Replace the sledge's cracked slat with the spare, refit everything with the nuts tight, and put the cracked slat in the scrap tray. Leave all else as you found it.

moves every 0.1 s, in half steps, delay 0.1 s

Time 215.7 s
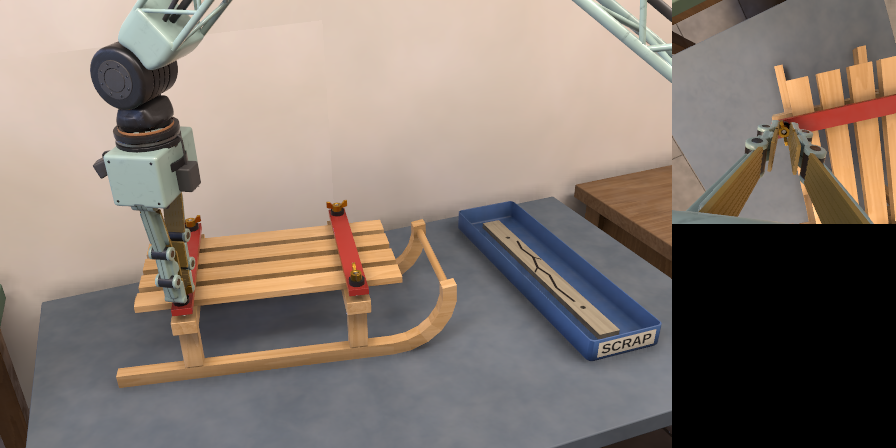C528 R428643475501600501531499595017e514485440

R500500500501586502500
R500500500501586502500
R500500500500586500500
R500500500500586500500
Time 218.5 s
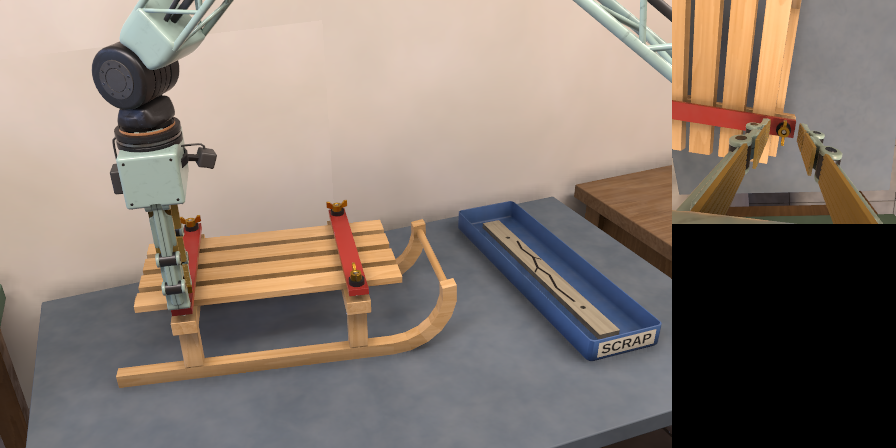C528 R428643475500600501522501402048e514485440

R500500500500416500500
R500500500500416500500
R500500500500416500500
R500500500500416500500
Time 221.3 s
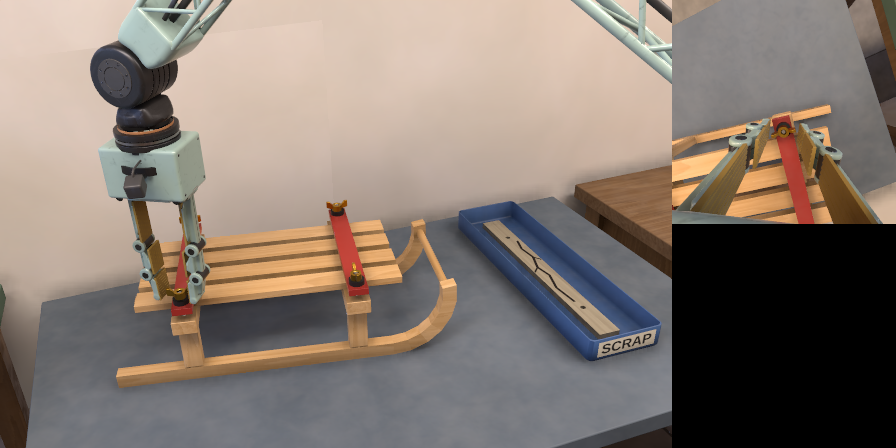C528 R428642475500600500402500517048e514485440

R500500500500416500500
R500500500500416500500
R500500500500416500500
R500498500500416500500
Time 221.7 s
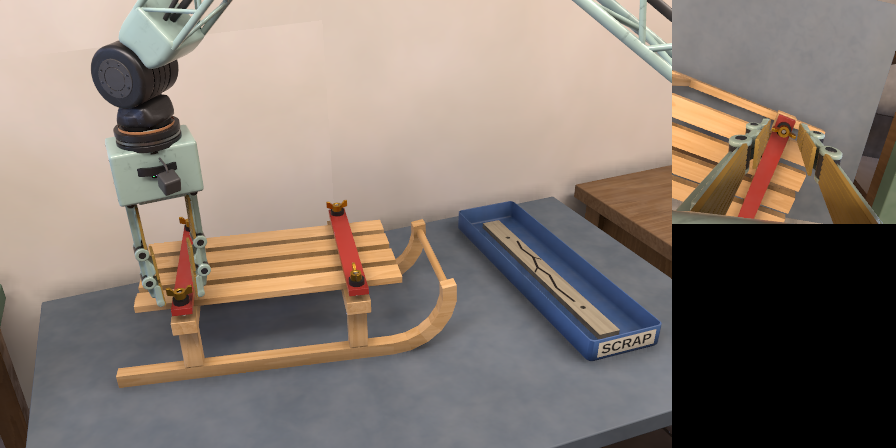C528 R428642475500600500410500457048e514485440

R500498500500420500468
R500500500500446500500
hold
R500500500500528500500
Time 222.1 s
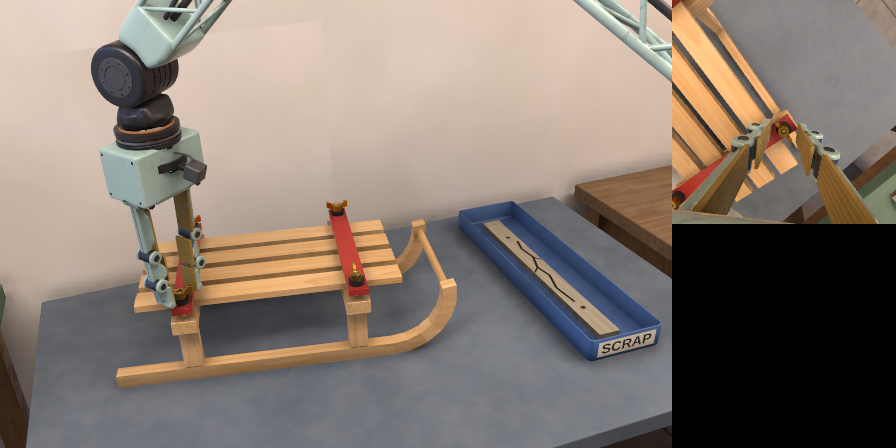C528 R428642475500600500444500417038e514485440

R500500500500566500500
R500500500500584500497
R500500500500586500500
R500500500500586500500
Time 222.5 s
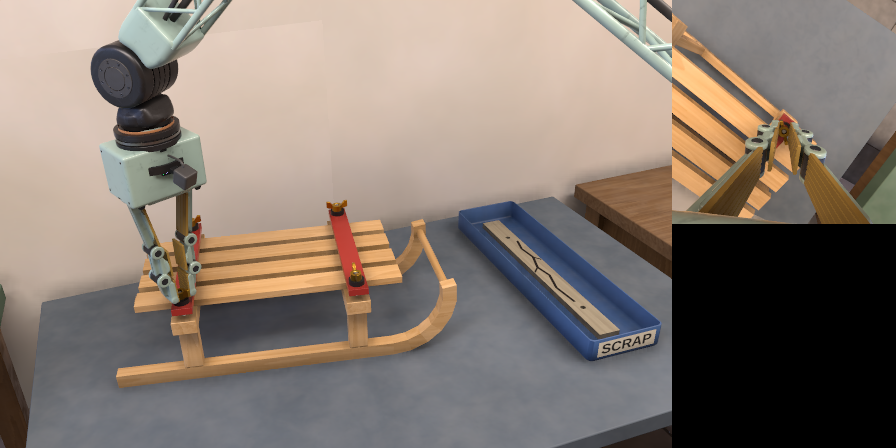C528 R428642475500600500418500442017e514485440

R500500500500586500496
R500500500500586500508
R500500500501586502500
R500500500501586502500
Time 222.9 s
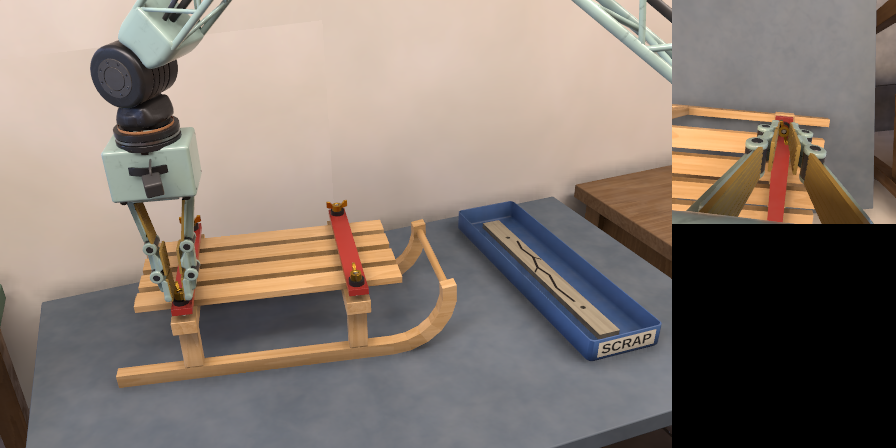C528 R428642475500600500400500501016e514485440

R500500500500586500500
R500500500500586500500
R500500500500586500500
R500500500501584502500
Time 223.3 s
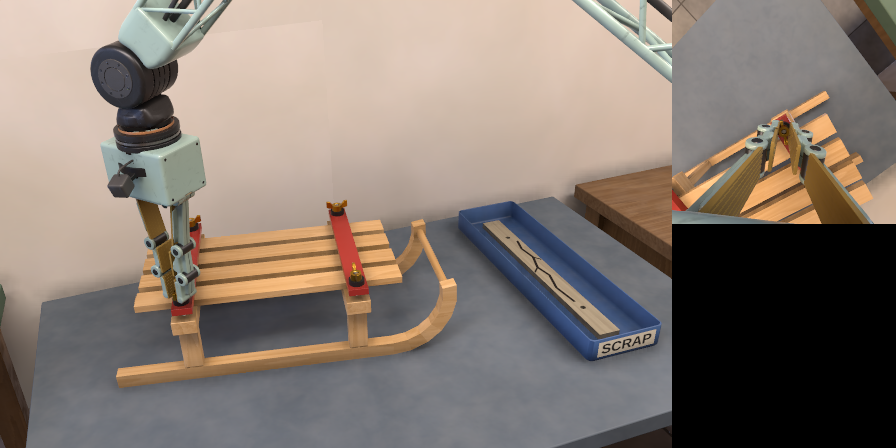C528 R428642475500600501420500560017e514485440

R500500500498584501500
R500500500498586501500
R500500500500586500500
R500500500500586500500
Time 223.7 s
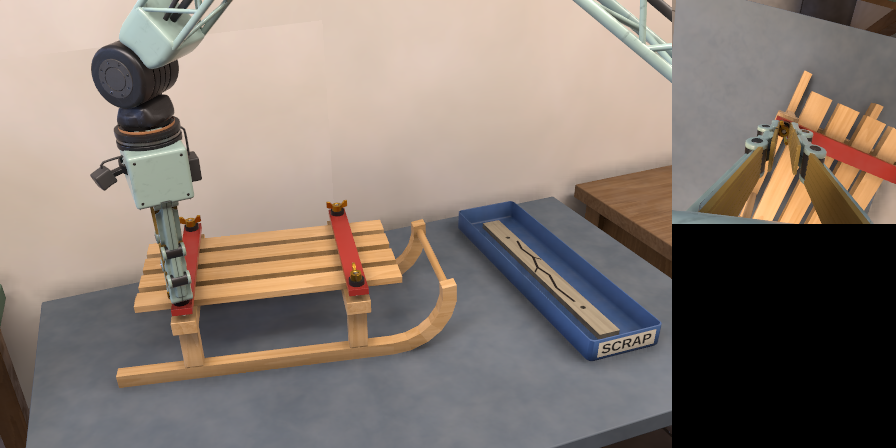C528 R428642475500600500469500595017e514485440

R500500500500586500500
R500500500500586500500
R500502500501584502500
R500502500501584502500
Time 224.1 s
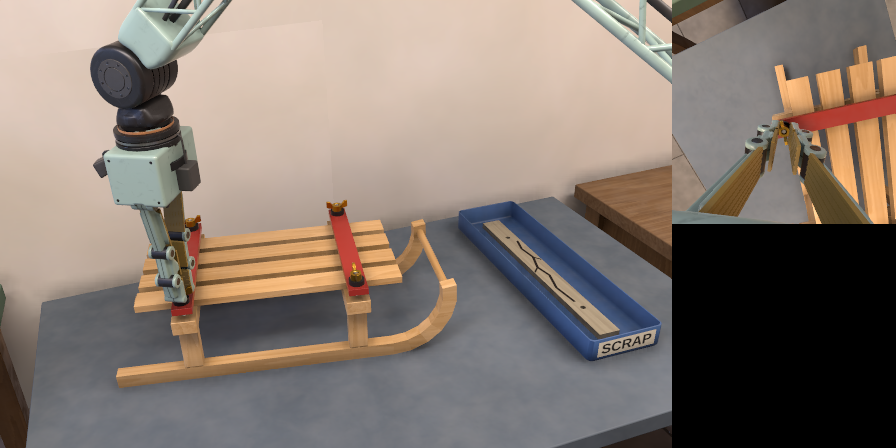C528 R428642475500600500531499595017e514485440

R500502500500586500500
R498502501500586500500
R498502501500586500500
R500502500501586502500
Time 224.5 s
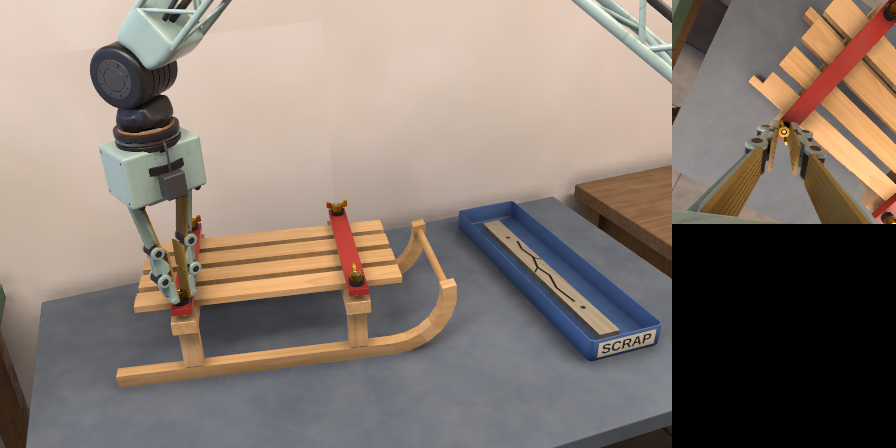C528 R428643475501600501581499559017e514485440

R500502500499584503500
R500502500498584501500
R500500500500586500500
R500500500500586500500
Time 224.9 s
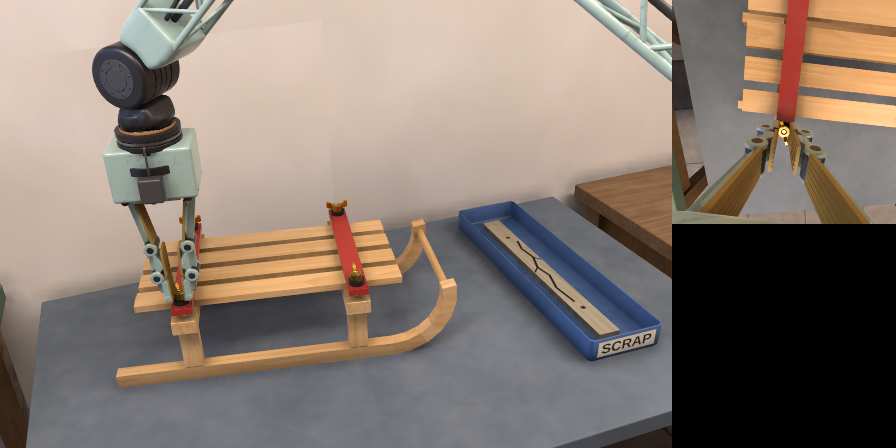C528 R428643475500600500600500501017e514485440

R500500500501584502500
R500502500500586500500
R500500500500586500500
R500502500500586500500
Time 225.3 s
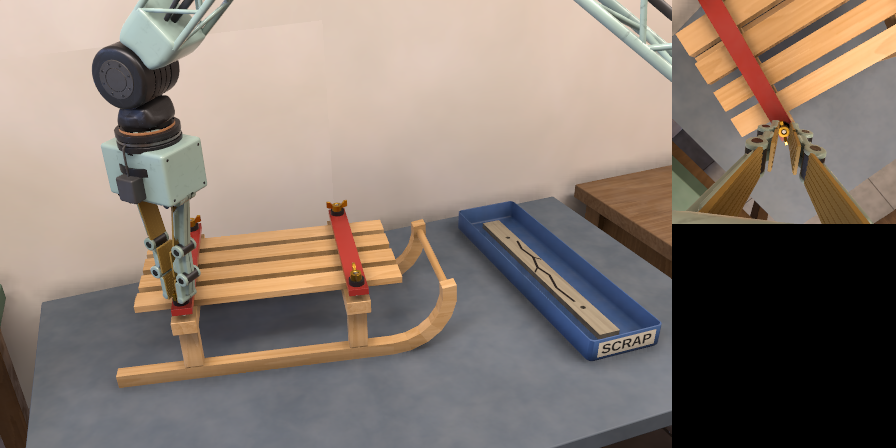C528 R428643475500600501582500442017e514485440

R500502500499584503500
R500502500498586501500
R500500500500586500500
R500502500502586499500
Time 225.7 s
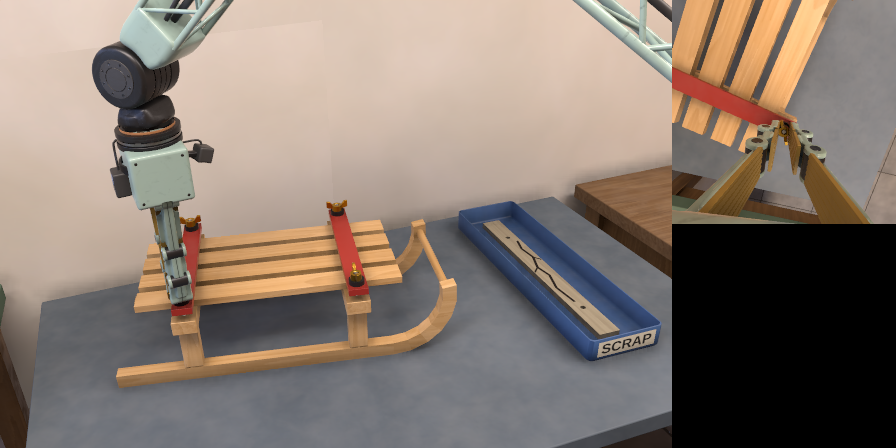C528 R428643475500600500532500405017e514485440

R500502500500580500500
R500500500500550500500
hold
hold
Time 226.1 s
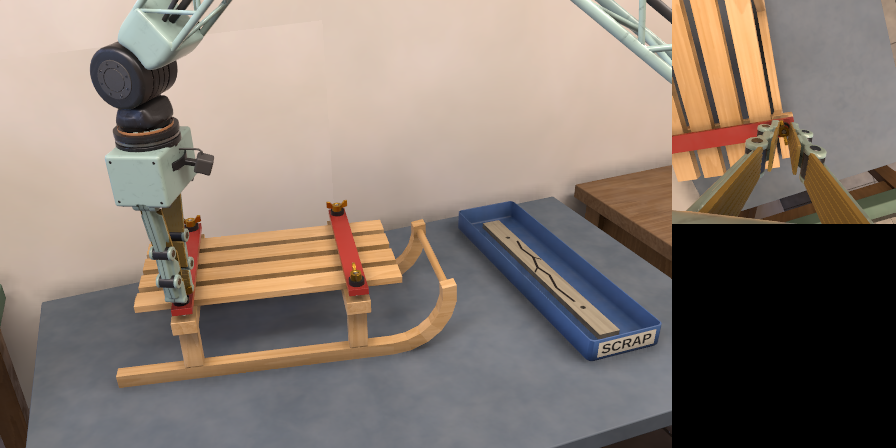C528 R428643475500600500480500402017e514485440

R500500500500500500500
R500500500500500500531
R500500500500496500500
R500500500500488500500
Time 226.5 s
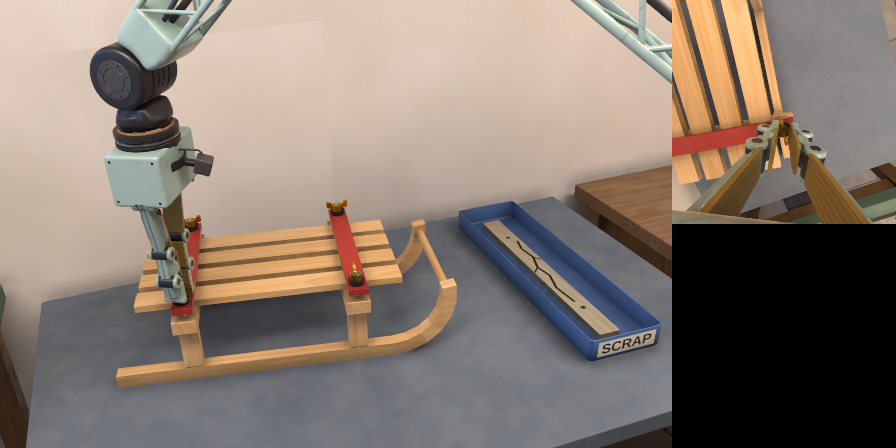C528 R428643475500600501479501402017e514485440

R500500500500460500500
R500500500500432500500
R500500500500418500500
R500500500500416500500
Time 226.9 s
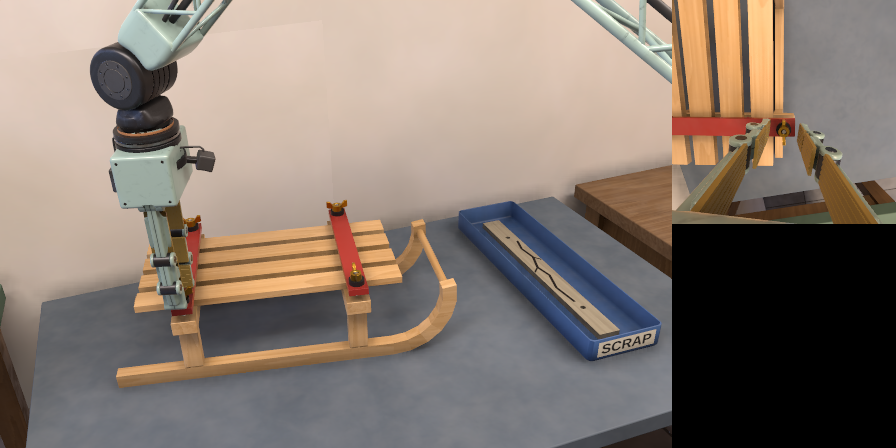C528 R428643475500600501507501400048e514485440

R500500500500416500500
R500500500499416498500
R500500500499416498500
R500500500500416500500
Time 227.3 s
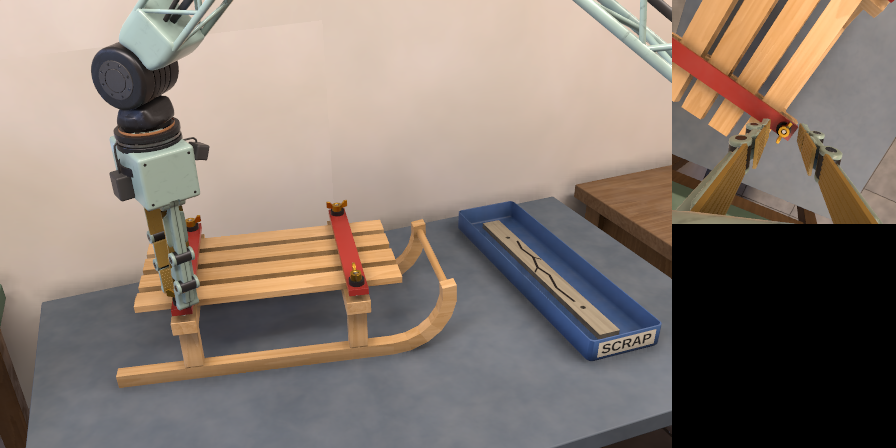C528 R428643475500600501563501422048e514485440

R500500500500416500500
R500500500500416500500
R500502500499416498500
R500500500499416498500
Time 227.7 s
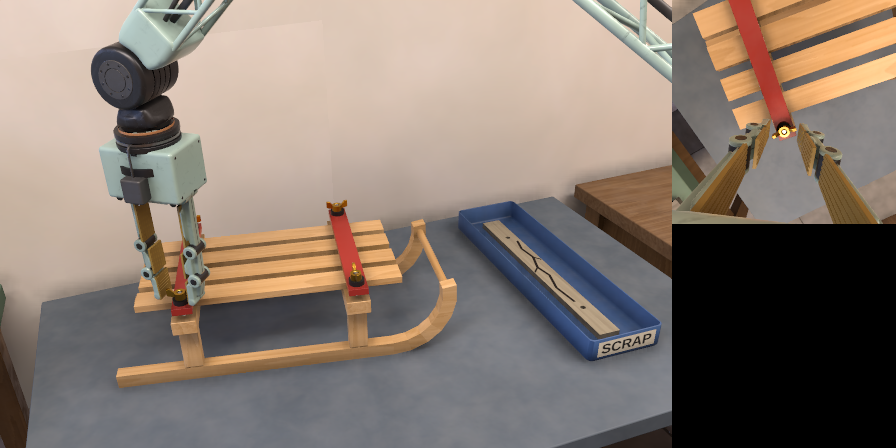C528 R428643475500600501596500473048e514485440

R500500500500416500500
R500500500500416500500
R500500500500416500500
R500500500500416500500
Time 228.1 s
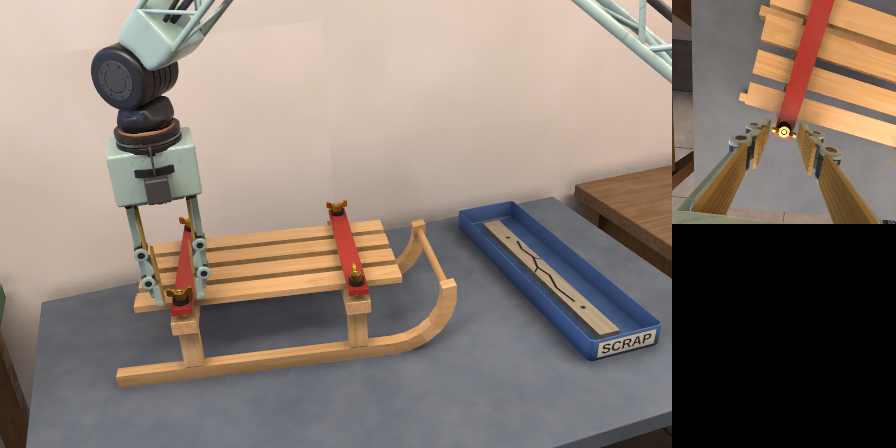C528 R428643475500600501594500534048e514485440

R500500500500416500500
R500498500500416500500
R500500500499416498500
R500500500499416498500
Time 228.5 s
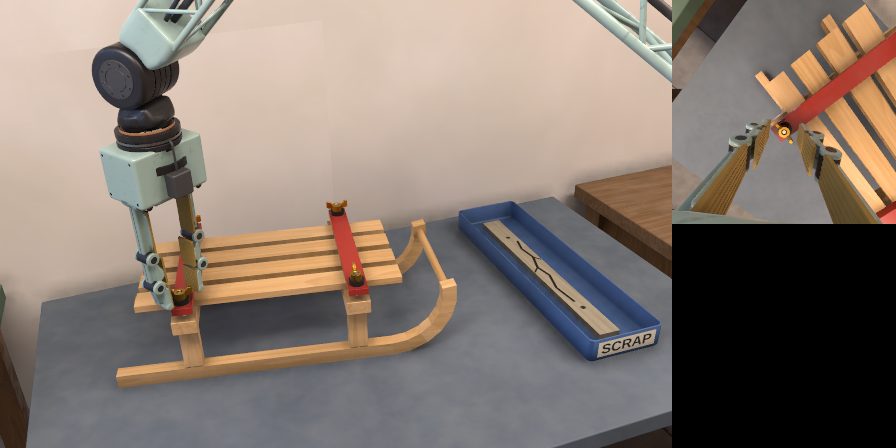C528 R428643475500600500557500582048e514485440

R500500500500416500500
R500500500500416500500
R500500500500416500500
R500502500500416500500
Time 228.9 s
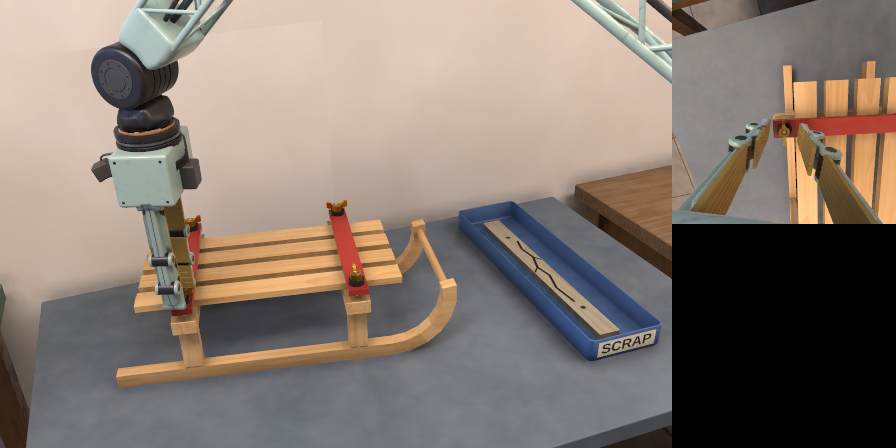C528 R428643475500600500499500600048e514485440

R500500500500416500500
R500498500500416500500
R500500500500416500500
R500500500502416499500
